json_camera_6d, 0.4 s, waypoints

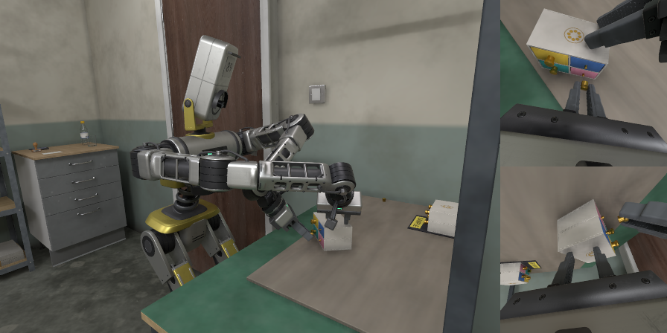R 254 153 850, 20 60 77, -96 -2 26, 36. L 167 200 861, 73 66 18, 5 21 -98, 13. Base. Camera 434, -3 -98 -21
{"right": {"position": [0.254, 0.153, 0.850], "rotation": [-0.174, 0.798, -0.577, -0.965, -0.020, 0.263], "gripper": 0.036}, "left": {"position": [0.167, 0.200, 0.861], "rotation": [0.681, -0.721, -0.124, 0.045, 0.211, -0.977], "gripper": 0.013}, "base": [0.000, 0.000, 0.000]}

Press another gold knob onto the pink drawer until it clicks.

{"right": {"position": [0.254, 0.167, 0.854], "rotation": [-0.184, 0.790, -0.584, -0.963, -0.025, 0.269], "gripper": 0.036}, "left": {"position": [0.181, 0.218, 0.869], "rotation": [0.683, -0.720, -0.124, 0.046, 0.211, -0.976], "gripper": 0.000}, "base": [0.000, 0.000, 0.001]}
